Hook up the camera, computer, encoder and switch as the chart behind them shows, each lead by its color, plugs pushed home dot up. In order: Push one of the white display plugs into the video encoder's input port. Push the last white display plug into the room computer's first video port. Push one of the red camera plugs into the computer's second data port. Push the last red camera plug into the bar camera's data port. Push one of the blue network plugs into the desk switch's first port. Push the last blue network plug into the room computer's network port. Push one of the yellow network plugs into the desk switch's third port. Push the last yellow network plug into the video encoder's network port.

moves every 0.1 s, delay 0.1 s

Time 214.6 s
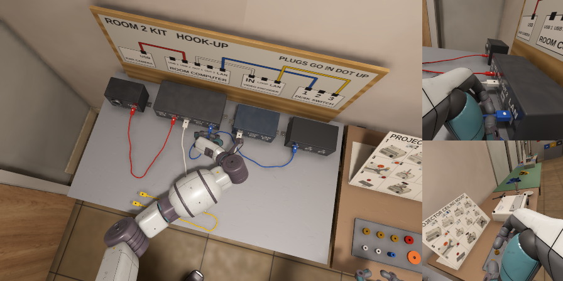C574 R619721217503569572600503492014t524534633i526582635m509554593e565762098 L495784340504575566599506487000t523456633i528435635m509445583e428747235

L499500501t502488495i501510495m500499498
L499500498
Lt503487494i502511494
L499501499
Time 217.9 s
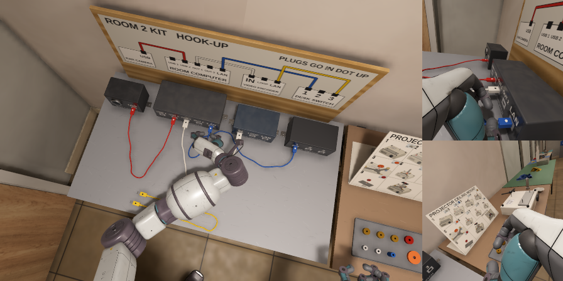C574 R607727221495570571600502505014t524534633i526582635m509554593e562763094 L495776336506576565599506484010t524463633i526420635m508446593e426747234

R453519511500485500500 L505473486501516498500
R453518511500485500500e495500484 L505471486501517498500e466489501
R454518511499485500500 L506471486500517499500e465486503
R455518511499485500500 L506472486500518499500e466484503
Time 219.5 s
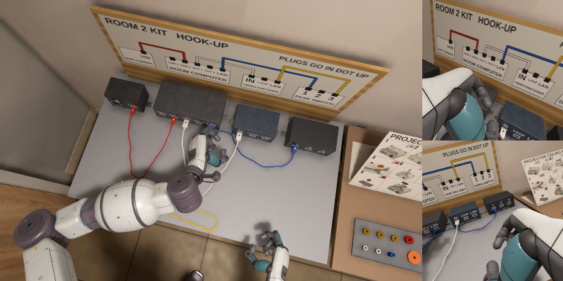C574 R539752236452572550572500569014t524534633i526582635m509554593e556764085 L508727313566571526537499407014t524466633i526417635m508446593e374711241

L503487495500508498500
hold
L500499501499501500500
Le498495502
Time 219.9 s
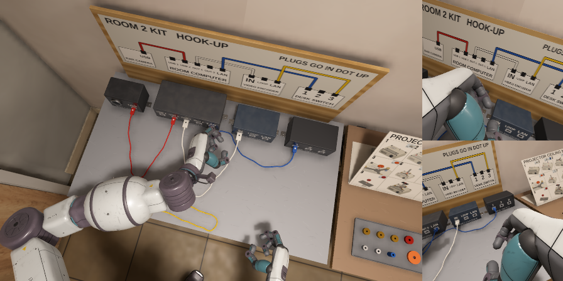C574 R539752236451572550572500569014t524534633i526582635m509554593e556764085 L509723311568570521530499405014t524466633i526417635m508446593e371707242

hold
hold
B500501504
B501505514
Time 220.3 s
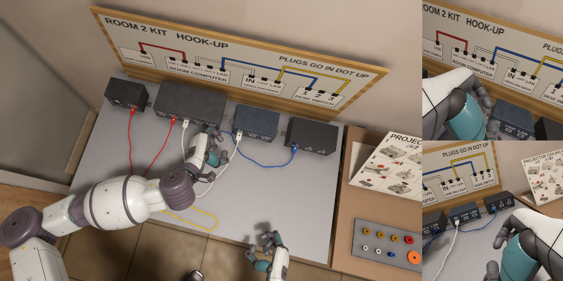C574 R539752236451572550572501570014t524534633i526582635m509554593e556764085 L508723311568570521530498405014t524466633i526417635m508446593e370706242

B502511530
B503517545
B504522558
B505526567
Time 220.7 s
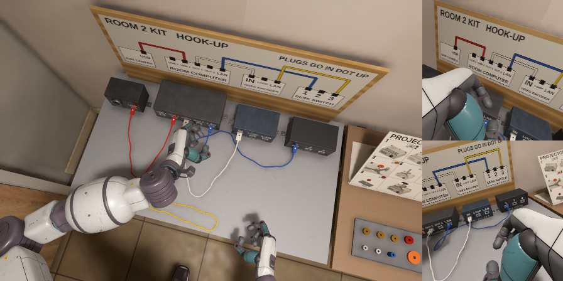C574 R525752244447572545565500576014t524534633i526582635m509554593e557764093 L488723316566570527540499408014t524466633i526417635m508446593e360706236

B505527572
B504527572
B504526569
B504523562
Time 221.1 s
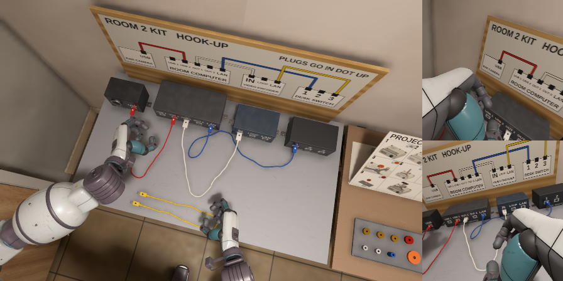C574 R489752260438572531545501589014t524534633i526582635m509554593e554764123 L435723322558570542560498420014t524466633i526417635m508446593e328706211

B504519551
B503514538
B501508522
hold
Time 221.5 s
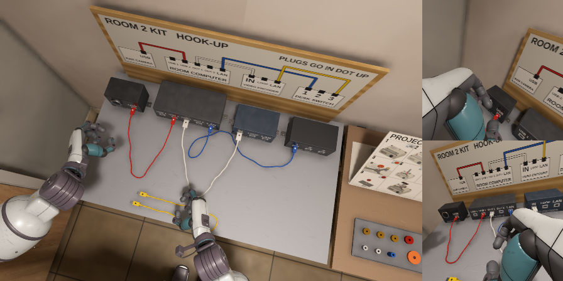C574 R469752265435572524535500594014t524534633i526582635m509554593e551764135 L409723320553570548568498427014t524466633i526417635m508446593e316706198

hold
hold
hold
hold
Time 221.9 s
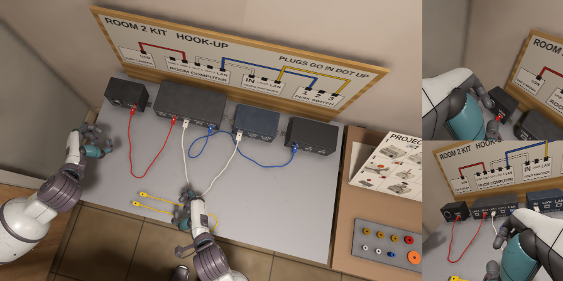C574 R470752264435572524534500594014t524534633i526582635m509554593e550764136 L410723319552570548569498427014t524466633i526417635m508446593e315706197

hold
hold
hold
hold
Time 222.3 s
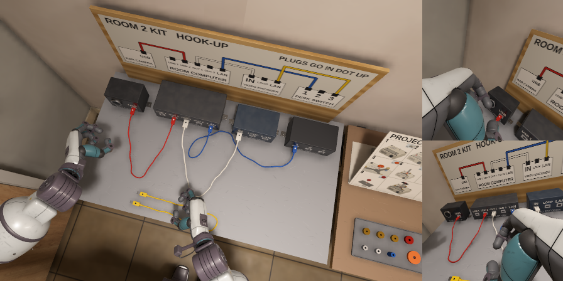C574 R469752265435572524534500594014t524534633i526582635m509554593e550764136 L409723319553570548569498427014t524466633i526417635m508446593e315706197

hold
R493506502
R485513505
R476520507
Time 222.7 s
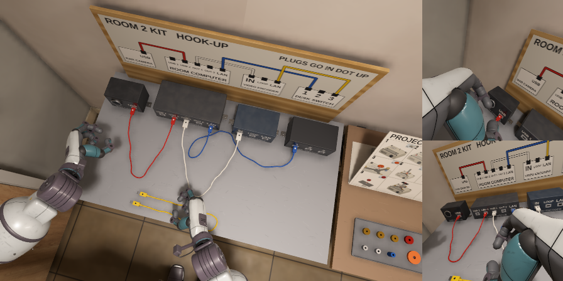C574 R467754265434572523534501594014t524534633i526582635m509554593e550764136 L409723319552570548569498428014t524466633i526417635m508446593e315706197

R471523509
R467526510
R467527510e484503509
R467527510e494501515
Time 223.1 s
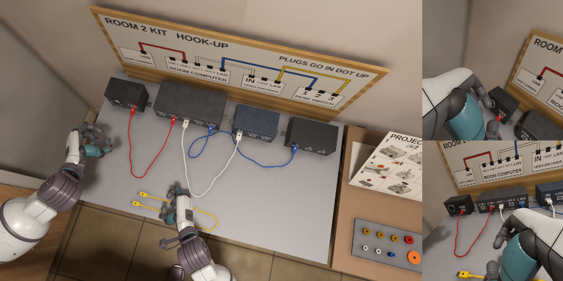C574 R455764269434572523534501594014t524534633i526582635m509554593e539766137 L409723319552570548569498428014t524466633i526417635m508446593e315706197

R470526510501501499500e499500518
R475522507e501499517
R481516505e499500512
R490508503e497500505
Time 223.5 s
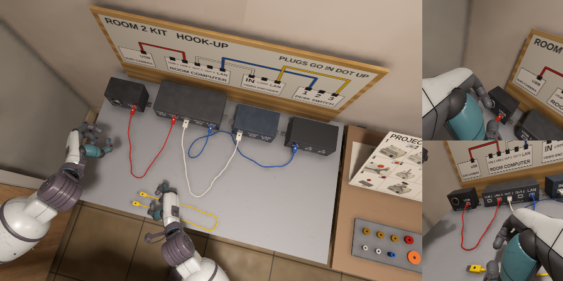C574 R443774273436572524535500594014t524534633i526582635m509554593e538766144 L409723320552570548569498428014t524466633i526417635m508446593e315706197

Re498501500
hold
hold
R495505502500499500500t500501500i500499500
